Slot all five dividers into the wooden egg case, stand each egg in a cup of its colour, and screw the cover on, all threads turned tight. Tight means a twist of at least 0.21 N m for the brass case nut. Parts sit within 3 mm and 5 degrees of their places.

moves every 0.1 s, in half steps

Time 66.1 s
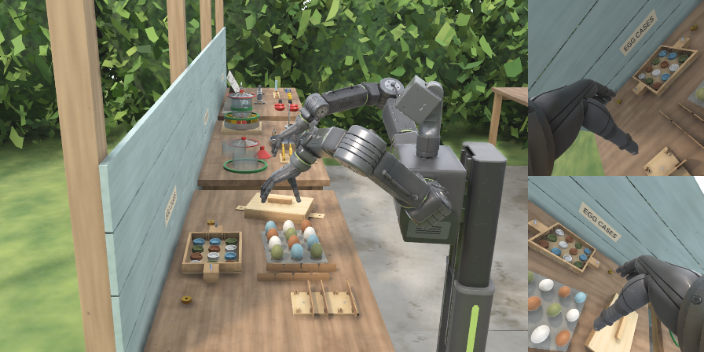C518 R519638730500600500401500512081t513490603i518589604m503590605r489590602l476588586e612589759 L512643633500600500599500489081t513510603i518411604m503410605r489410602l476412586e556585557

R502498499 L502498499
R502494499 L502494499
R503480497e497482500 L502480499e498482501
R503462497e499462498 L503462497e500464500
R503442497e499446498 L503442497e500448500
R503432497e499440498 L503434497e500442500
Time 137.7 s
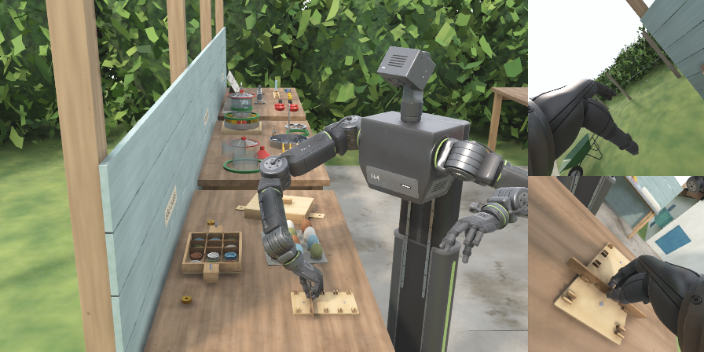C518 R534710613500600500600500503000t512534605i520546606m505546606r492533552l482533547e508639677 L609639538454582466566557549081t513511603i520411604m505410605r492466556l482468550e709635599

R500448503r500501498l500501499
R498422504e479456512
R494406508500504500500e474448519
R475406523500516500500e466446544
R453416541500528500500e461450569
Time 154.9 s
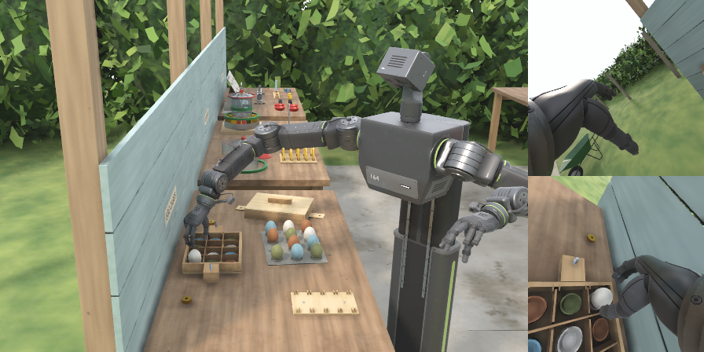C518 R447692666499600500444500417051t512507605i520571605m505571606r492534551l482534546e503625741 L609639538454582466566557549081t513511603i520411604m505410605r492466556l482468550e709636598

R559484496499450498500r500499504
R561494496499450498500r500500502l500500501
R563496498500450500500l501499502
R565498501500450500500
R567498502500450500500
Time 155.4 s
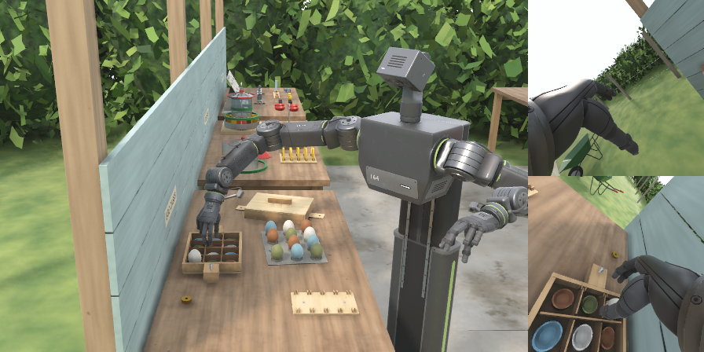C518 R457690665499600500471500404052t512507605i520571605m505572606r492534555l482533549e505624745 L609639538454582466566557549081t513511603i520411604m505410605r492466556l482468550e709636598

R570500507499450498500
R572500508499450498500i500501500m500501500
R576498510499450498500
R581498513502450499500
R585498518502450499500e510490518
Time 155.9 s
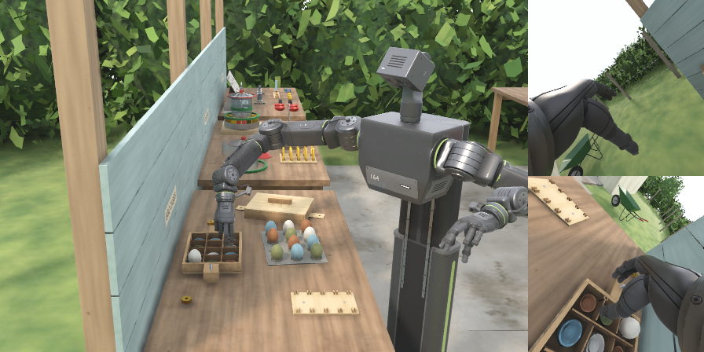C518 R472690666500600500508500400053t512507605i520572605m505572606r492534555l482533550e507624748 L609639538454582466566557549081t513511603i520411604m505410605r492466556l482468550e709636598

R590498524500450500500t500499500e513484525
R600500534499450498500
R610500542499452498500
R619500553500456497500
R621502561502460499500
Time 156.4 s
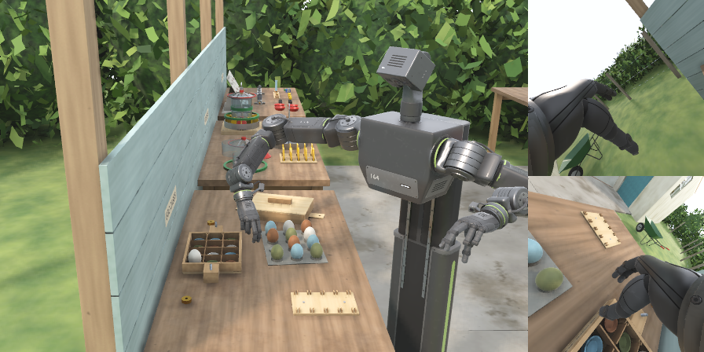C518 R492690672499600499540500408054t512506605i520572605m505572606r492534555l482533550e511621755 L609639538454582466566557549081t513511603i520411604m505410605r492466556l482468550e709635599

R615518564502468499500
R599536561502474499500
R571550545
R544554528
R521542513499496498500
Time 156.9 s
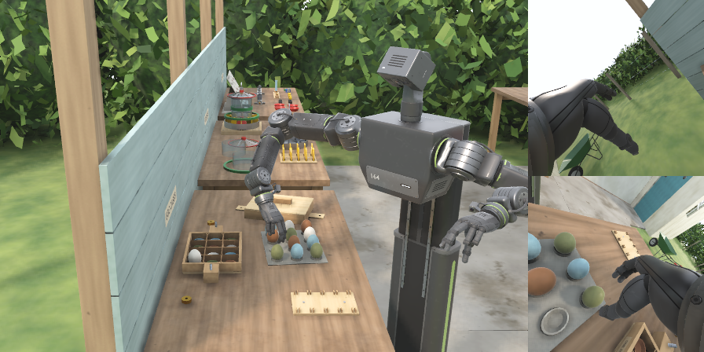C518 R509697682500600500554500416054t512506605i520572605m505572606r492534555l482533550e516618762 L609639538454582466566557549081t513511603i520411604m505410605r492466556l482468550e708635598

R509524505
hold
hold
hold
hold
R500514503503500500500
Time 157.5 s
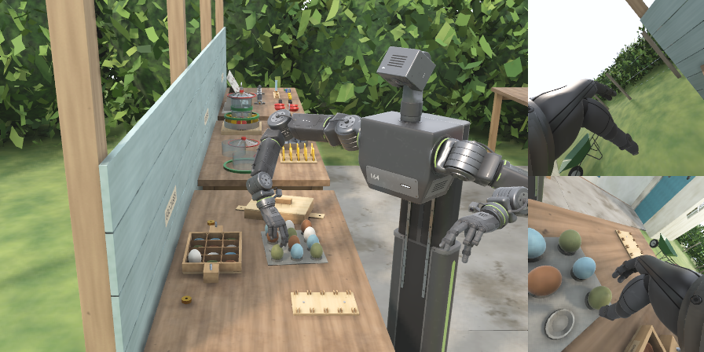C518 R510700683500600499555499416054t512506605i520572605m505572606r492534555l482533550e515619761 L609639538454582466566557549081t513511603i520411604m505410605r492466556l482468550e708635598

R500528503m500499500
R501538504t500501500
R501542504t500502500i500497500m500497500
R500540503t500504500i500495500m500495500
R500536503t500504500m500495500
